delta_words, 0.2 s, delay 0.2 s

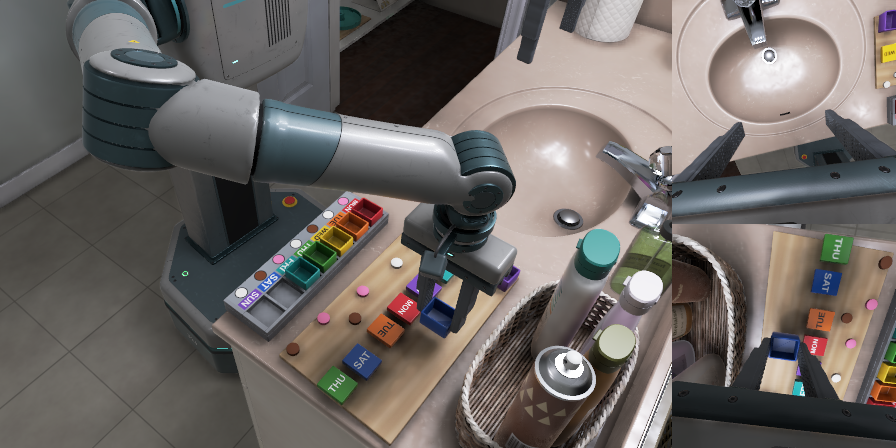R 143 652 427, 0 100 0, -77 0 64, 43. L 355 483 859, 0 100 0, -70 0 -71, 128. Camera 726, 0 74 67, 100 0 0

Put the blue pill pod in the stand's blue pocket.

R left 103 up 21 away 31 tipaway 0 close 6 L left 1 tipaway 0
